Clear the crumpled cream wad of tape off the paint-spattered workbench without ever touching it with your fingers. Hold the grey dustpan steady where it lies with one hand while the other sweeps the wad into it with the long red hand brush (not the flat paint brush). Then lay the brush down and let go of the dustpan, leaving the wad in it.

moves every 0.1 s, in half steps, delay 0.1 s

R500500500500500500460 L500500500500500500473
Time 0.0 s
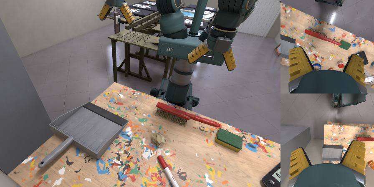C540 R474544425500600500596500473087e501449490 L558557363500600500596500473087e610462411

R496504494500500500460 L500504498500498500500
R492508486500500500460 L502512492500494502500
R479518470498502500460 L504520488502486504500
R467528451496502502478 L506526486504476506500
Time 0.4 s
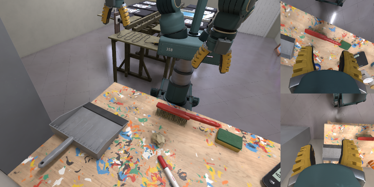C540 R473546423500600500596500473053e500449488 L558559363499600500597501476061e609463411

R453540431494504504500 L506530484506464508500
R442548415490508506500 L504536482508456510500
R436552407486510506500 L504538482510452512500
R434554403486510506500 L504540482512450512500
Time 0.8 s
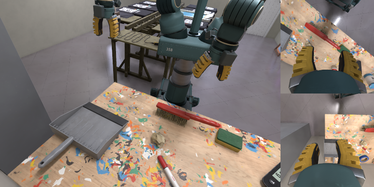C540 R463554408497600495595501469044e492455476 L559565359493600504600507502061e609466407

R432556403486510508500 L504538484512448510500
R432556401486510508500 L502540486514450510500
R434556403484508506500 L500540488514450510500
R432556403484508506500 L500542490516450508500
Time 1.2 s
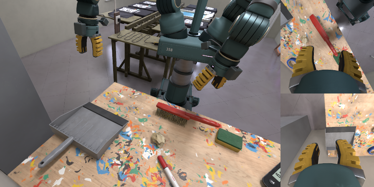C540 R449565388492599486593502463044e483467460 L559573356483598509591512539061e609471402

R432560403484510506500 L496542492518450508500
R434566405486510506500 L496544494518450508500
R440576411486510506500 L494544496518452506500
R444586417484510506500 L494544498520452506500
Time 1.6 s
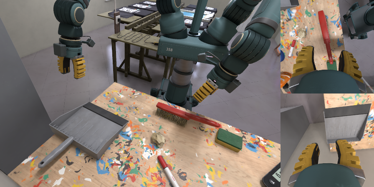C540 R436578368488597477590501457044e476484445 L559582355474596513571510570061e609477397

R455590433486508506500 L490544500520456506500
R465592449490506504500 L488550502518462504500
R477576466 L488550504512476502500
R488554480 L488542506
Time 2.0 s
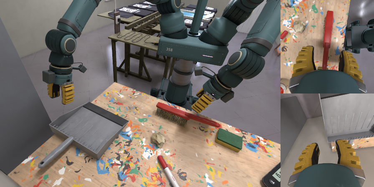C540 R428597355484594471588500452044e473506434 L557592355467593517547501588061e608484392

R494528492498500502500 L492524504
R498510498 L498510502
hold
hold
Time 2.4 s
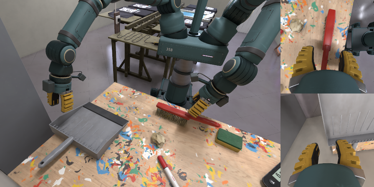C540 R427602354484594470588500452044e472514431 L555597355466592517546500589061e606488390

R500502500 L498502502
R498510496 L496510504
R498522494 L492520506
R494538488 L486538506
R492550484 L482550508
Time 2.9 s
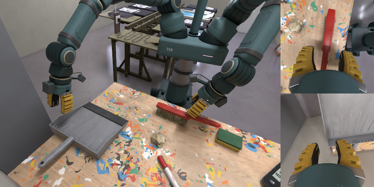C540 R427604353483594470588500452044e473517431 L555599356466592517546500589061e606489390

R492554482 L482552510
R494548484 L484546510
R494536488 L488534508
R494526492 L490526504
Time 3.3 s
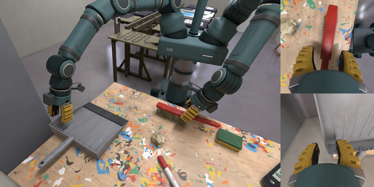C540 R425614350484594470588500452044e474529427 L551609358466592518546500589061e602496387

R496518494 L494518502
R498512496 L496512502
hold
hold
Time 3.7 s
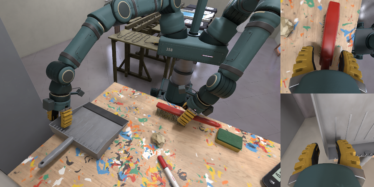C540 R424618348484594470588500452044e475536426 L550613359466592518546500589061e601500386

L500500500
hold
R500500500500500500460 L500500500500500498460
R500500500500500500460 L500500500500500498460
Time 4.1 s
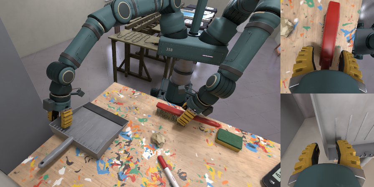C540 R424619348483594470588500452044e475536426 L549613359466592517546500589061e601500386

R500500500500500500460 L500500500500500500460
R500500500500500500460 L500500500500500500460
L500500500500500500464
hold
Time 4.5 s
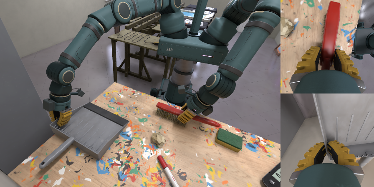C540 R424618348483594470588500452001e475536426 L549613358467593517546500589031e600500386

L500500500
L500488500
L500472500
L498442496498498500500
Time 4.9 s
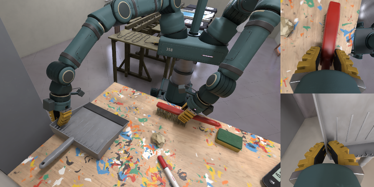C540 R424618348483594470588500452001e475536426 L550612359467593517546500589030e600499387

L498422494500494500500
L496430492500476500500
L498458494500460500500
L496474492500450500500
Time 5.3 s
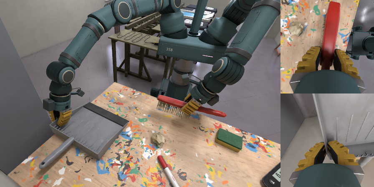C540 R424618348483594470588500452001e475536426 L549599358465593513536500593030e601489391

L496478490500448502500
L496482490500448502500
L498484488500448500500
L496486484500448500500
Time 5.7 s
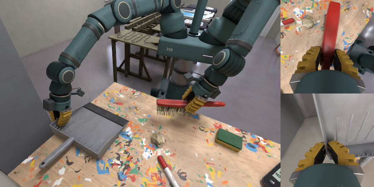C540 R424618348483594470588500452001e475536426 L548595356462593500499500600030e600483395

L494488484500450500500
L494494482500450500500
L494498480500448500500
L494504480500448500500
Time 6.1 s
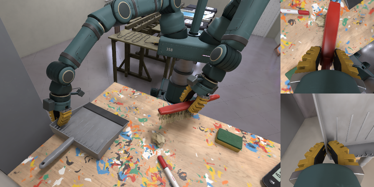C540 R424618348483594470588500452001e475536426 L547593352465593486463500593030e595480399

L494508482500448500500
L496510486498450500500
L496514488498450500500
L498516488500448500500
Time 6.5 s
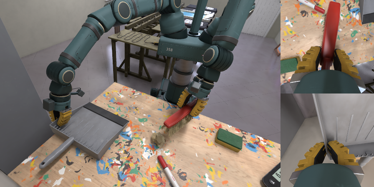C540 R424618348483594470588500452001e475536426 L546595349473593474432500573030e585481404

L498522490500450500500
L498542492500464500500
L498562494500478500500
L500560494
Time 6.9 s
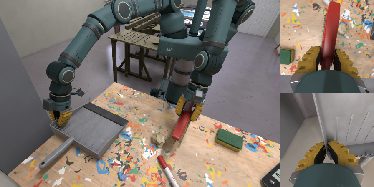C540 R424618348484594470588500452001e475536426 L546602347482593468413500549030e573486409

L498540496498498500500
L498518500
hold
hold
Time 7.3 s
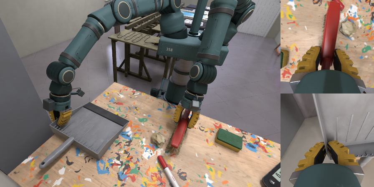C540 R424618348483594470588500452001e475536426 L546610346482593467412500547030e571494405

hold
L496506502
L490512506
L476512511500506500500
L466504513500512500500
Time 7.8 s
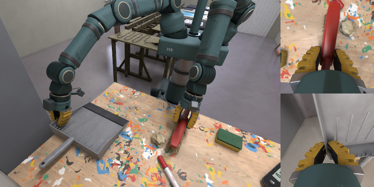C540 R424618348483594470588500452001e475536426 L545611347482593467412500547030e571495405

L468498507500524500500
L478498498498532500500
L484498494500538502500
L484498494500538502500
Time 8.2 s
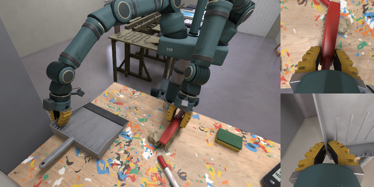C540 R424618348484594470588500452001e475536426 L539612348478593470420501560030e571496404

L484498496500540500500
L482498502500540500500
L474498513500538500500e522506482
L469498525500534502500e514504488
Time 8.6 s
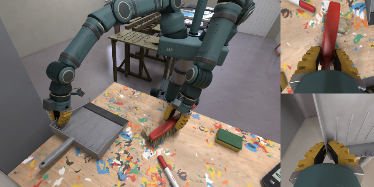C540 R424618348483594470588500452001e475536426 L535612347470593478440500580030e577497399

L467500543e498496504
L469500559e484486518
L469498569500490500500e471482531
L471498567500480500500e463480539
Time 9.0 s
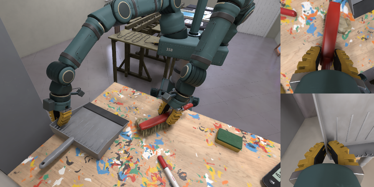C540 R424618348483594470588500452001e475536426 L529612355467593483453500588030e577497399

L467498569500474500500e453484549
L467500567500472500500e447486557
L463498565500470500500e439490567
L461498561500472500500e438496573
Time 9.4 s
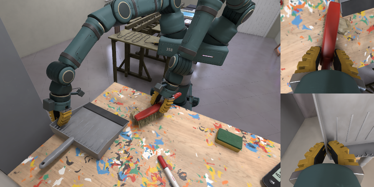C540 R424618348483594470588500452001e475536426 L522612369470593477439500579030e568493409

L455498559500476500500e434502583
L453500557500482500500e438508587
L449498551498492500500e446512581
L445500549500502500500e457514569
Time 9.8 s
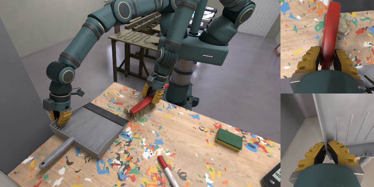C540 R424618348484594470588500452001e475536426 L514612381474593473426500568030e555493425

L451498537500514500500e475512539
L463498527500520500500e490506512
L474498517500520500500e500502496
L484498510500514500500
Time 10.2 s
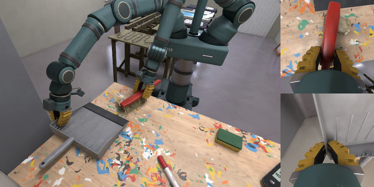C540 R424618348484594470588500452001e475536426 L504612389473593474431500573030e548495435

L492500504
hold
hold
L500498500
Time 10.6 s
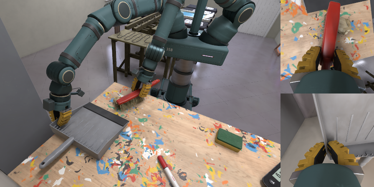C540 R424618348483594470588500452001e475536426 L502612390472593476436500577030e548496434

L500496500
L500486500
L500470500
L500446500498506500500
L500432498498512500500
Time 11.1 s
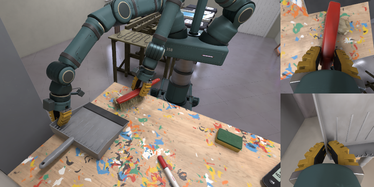C540 R424618348483594470588500452001e475536426 L502609390472593476436500577030e549494436

L500444498500528500500
L500466498500542500500
L502480496500552500500
L502482496500554502500
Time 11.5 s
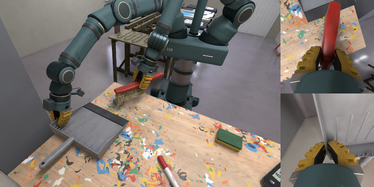C540 R424618348484594470588500452001e475536426 L502599390468593481451501587030e554485434

L500482496500554502500
L500484496502552500500
L500490494500552500500
L502500492500550500500
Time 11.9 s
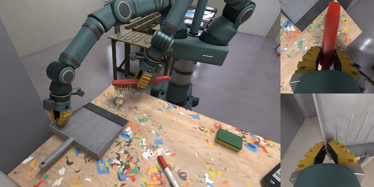C540 R424618348483594470588500452001e475536426 L502595389463593495487500599030e562484423

L504508492500550500500
L502514494500552500500
L502516496500552502500
L502520498502550502500
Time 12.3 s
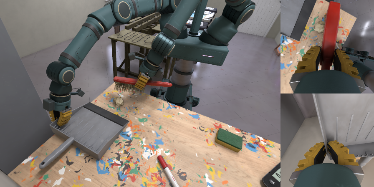C540 R424618348483594470588500452001e475536426 L502597388464593508524501597030e566487415

L500536498502540500500
L500554498500526500500
L500554498500512500500
L500538498
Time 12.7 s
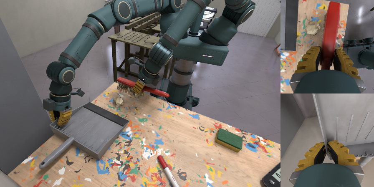C540 R424618348483594470588500452001e475536426 L503604388468593519551500586030e566496408

L500518500
hold
hold
hold
